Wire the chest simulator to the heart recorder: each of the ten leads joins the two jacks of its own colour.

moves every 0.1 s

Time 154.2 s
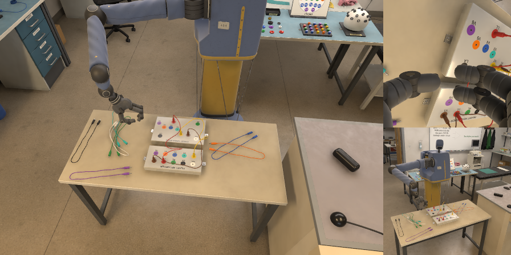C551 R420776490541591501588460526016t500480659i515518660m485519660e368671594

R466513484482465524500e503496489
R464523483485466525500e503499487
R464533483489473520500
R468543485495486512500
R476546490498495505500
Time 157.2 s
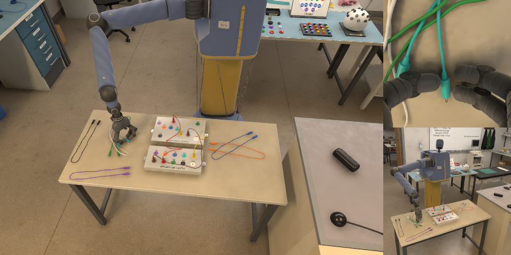C551 R402813484510599492566500575016t500480659i515518660m485519660e371677584

Rt500504500i500497501m500496500
R501499500i500496501m500495500
R501499499t500504500i500496501m500495500
Rt500504500i500495501m500495500
R500499499t500499500i500495501m500500499
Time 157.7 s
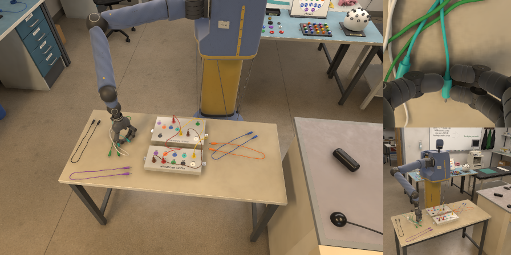C551 R402813483510599492566500575006t500484659i515512660m485514661e371677584

Ri500495501m500501500
Rt500503498i500498499m500497498
R501497501m500496499
R501494501
R501490501
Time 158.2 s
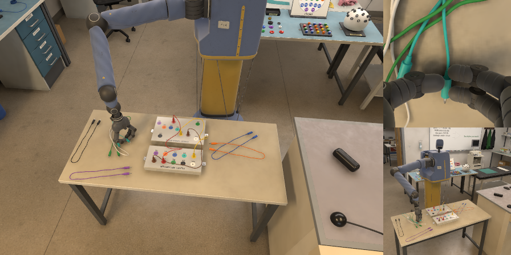C551 R402812483510599492566500575004t500485658i515510660m485513660e371676584

R501485501t500503499i500498499m500497499
R501479500
R502477500t500504498i500497499m500496499
R502484501t500505497m500495498
R501493501i500496498
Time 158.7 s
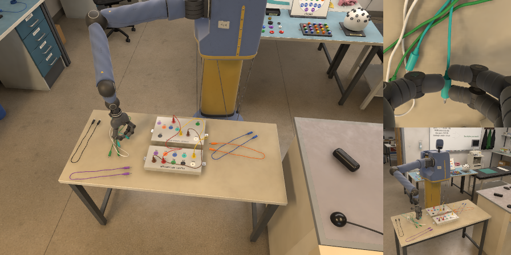C551 R402804483510599492566500575004t500485658i515510660m485513660e370675587

Rt500506497m500494497
Ri500495497
Rt500507496
hold
Rt500508496i500494497m500493497
hold
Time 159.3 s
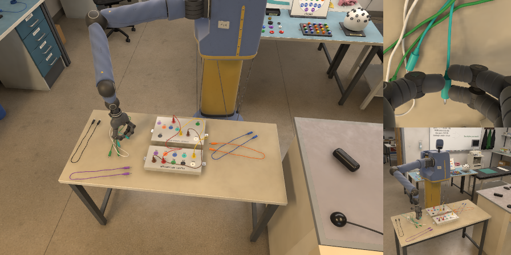C551 R402804483510599492566500575003t500486659i515510660m485512660e370675587

R501495501
R501481501t500509495i500493496m500491496
R500463501
R498447503500501500500t500511494i500492495m500490495
R495438505499502499500i500491495
